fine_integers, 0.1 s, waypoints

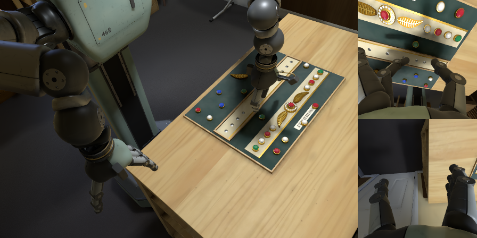R 510 -327 263, 0 0 -100, 0 100 0, 126, tips 0 -75 145, 23 74 147, 0 74 147, -23 74 147. L 549 176 116, 0 0 -100, 20 -98 0, 47, tips 0 40 145, 23 -102 129, 0 -25 147, -23 -102 129. Base. Camera 849 -377 822, -51 36 -78, 71 69 -15
51019,-32729,26293,-4,-31400,-14,12610,0,-7531,14509,2303,7363,14674,0,7363,14674,-2303,7363,14674,54909,17641,11603,-31211,-3222,53,4696,0,3965,14512,2303,-10207,12944,0,-2500,14694,-2303,-10207,12944,0,0,0

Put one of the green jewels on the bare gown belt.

51055,-32731,26273,-5,-31406,-7,12610,0,-7528,14510,2303,7360,14675,0,7360,14675,-2303,7360,14675,55348,18028,9600,-31216,-3269,7,3465,0,2811,14512,2303,-10104,13055,0,-2279,14697,-2303,-10104,13055,-5,1,-1
